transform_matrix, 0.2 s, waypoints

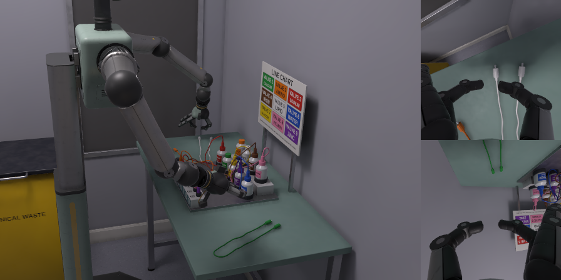R 422 -504 228, 86 20 -47, -23 97 -1, 24, tips 0 -22 129, 23 99 132, 0 20 131, -23 102 129. L 585 465 68, 1 32 -95, 88 -45 -15, 23, tips 0 21 128, 23 -103 129, 0 -19 131, -23 -102 129. Base. Camera -144 -1787 993, 31 87 -39, 95 -32 3
right matrix: -0.457 -0.233 0.859 0.422 -0.117 0.972 0.202 -0.504 -0.882 -0.008 -0.471 0.228; gripper: 0.024; thumb: 0.000 -0.022 0.129; index: 0.023 0.099 0.132; middle: 0.000 0.020 0.131; ring: -0.023 0.102 0.129
left matrix: 0.470 0.883 0.007 0.585 0.835 -0.447 0.323 0.465 0.288 -0.146 -0.947 0.068; gripper: 0.023; thumb: 0.000 0.021 0.128; index: 0.023 -0.103 0.129; middle: 0.000 -0.019 0.131; ring: -0.023 -0.102 0.129
base: 0.000 0.000 0.000

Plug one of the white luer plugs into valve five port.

right matrix: -0.458 -0.233 0.858 0.421 -0.116 0.972 0.203 -0.505 -0.881 -0.007 -0.472 0.228; thumb: 0.000 -0.021 0.129; index: 0.023 0.103 0.128; ring: -0.023 0.102 0.130
left matrix: 0.481 0.877 0.011 0.588 0.828 -0.458 0.323 0.467 0.288 -0.146 -0.946 0.053; gripper: 0.022; thumb: 0.000 0.021 0.129; index: 0.023 -0.103 0.128; middle: 0.000 -0.019 0.130; ring: -0.023 -0.102 0.130
